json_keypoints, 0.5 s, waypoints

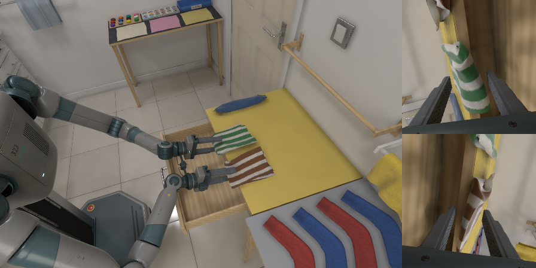R 771 -138 766, 96 -1 -27, 27 -1 96, 50. L 773 46 754, 96 0 -27, -27 0 -96, 66. Base. Camera 582 -583 1641, 12 63 -77, 95 -29 -9
{"right": {"points": [655.1, -137.5, 799.3, 760.9, -138.0, 732.6, 780.1, -138.4, 800.2]}, "left": {"points": [657.2, 46.2, 786.5, 760.7, 45.8, 712.1, 784.4, 45.5, 795.0]}, "base": [0.0, 0.0, 0.000]}

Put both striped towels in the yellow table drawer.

{"right": {"points": [655.9, -137.1, 800.4, 762.8, -137.6, 737.5, 779.9, -137.9, 797.6]}, "left": {"points": [657.8, 45.5, 794.8, 762.4, 45.1, 724.1, 784.0, 44.8, 799.7]}, "base": [0.2, 0.0, 0.000]}
